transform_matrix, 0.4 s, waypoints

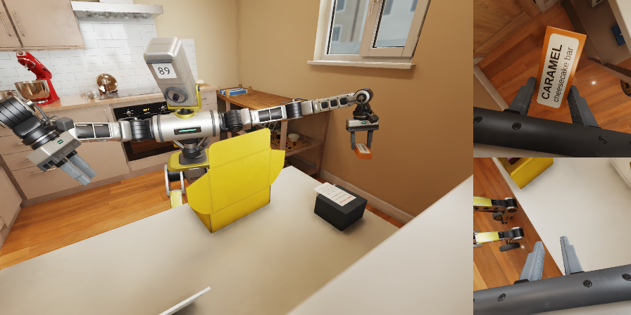R 470 -269 1014, 3 47 -88, 100 -5 0, 26. L 332 720 917, 15 8 -99, -45 -88 -14, 49. Base. Camera 1039 29 1309, -87 18 -45, 22 98 -3
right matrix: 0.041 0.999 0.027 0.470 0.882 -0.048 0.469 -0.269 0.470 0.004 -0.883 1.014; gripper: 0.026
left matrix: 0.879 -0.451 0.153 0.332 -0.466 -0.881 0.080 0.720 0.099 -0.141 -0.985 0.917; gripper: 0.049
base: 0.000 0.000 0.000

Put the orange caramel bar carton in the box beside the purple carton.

right matrix: 0.041 0.999 0.028 0.470 0.881 -0.049 0.470 -0.269 0.471 0.006 -0.882 1.014
left matrix: 0.879 -0.452 0.153 0.332 -0.467 -0.881 0.081 0.720 0.098 -0.142 -0.985 0.918; gripper: 0.039
base: -0.015 -0.002 0.223
